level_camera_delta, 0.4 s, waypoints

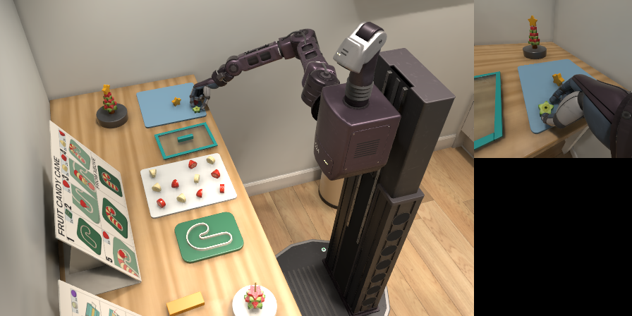R -147 1083 1382, -26 81 -53, -90 0 43, 14, tips 13 21 104, 13 58 105, 5 37 62, -8 34 55, -18 33 50. Base. Camera 1968, 0 70 71, 100 0 0

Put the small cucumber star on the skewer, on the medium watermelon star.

R500504499500501500499t500501500i500498500m500500501l499500500 B500500500
